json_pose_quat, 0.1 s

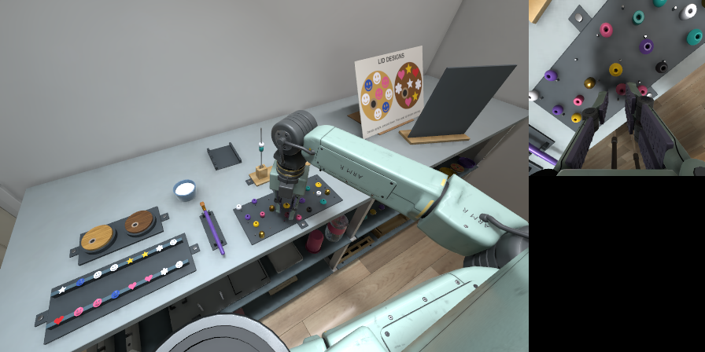R 516 -254 43, 0 0 -100, -68 -73 0, 24. Base. Head -28 45. Camera 228 -38 524, 63 -33 -71, -46 -89 0
{"arm": {"position": [0.516, -0.254, 0.043], "rotation": [0.000, -0.931, 0.364, -0.001], "gripper": 0.024}, "base": [0.000, 0.000, 0.000], "head": [-0.482, 0.786]}

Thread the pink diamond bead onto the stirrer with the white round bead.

{"arm": {"position": [0.515, -0.257, 0.042], "rotation": [0.000, -0.940, 0.342, -0.001]}}
